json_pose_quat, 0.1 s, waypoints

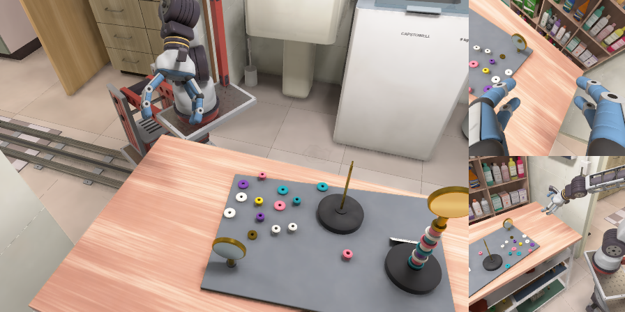R 650 -259 1101, 50 -56 -66, -42 -82 39, 97, tips 18 -57 147, 18 55 147, -18 55 147, -18 -55 147. Base. Camera 1261 -529 1607, -57 41 -71, 64 76 -7
{"arm": {"position": [0.650, -0.259, 1.101], "rotation": [0.264, 0.901, -0.139, 0.316], "gripper": 0.097, "thumb": [0.018, -0.057, 0.147], "index": [0.018, 0.055, 0.147], "middle": [-0.018, 0.055, 0.147], "ring": [-0.018, -0.055, 0.147]}, "base": [0.000, 0.000, 0.000]}

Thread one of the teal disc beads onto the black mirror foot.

{"arm": {"position": [0.679, -0.247, 1.099], "rotation": [0.285, 0.916, 0.017, 0.281], "gripper": 0.082, "thumb": [0.018, -0.051, 0.147], "index": [0.018, 0.044, 0.146], "middle": [-0.018, 0.044, 0.146], "ring": [-0.018, -0.044, 0.146]}}
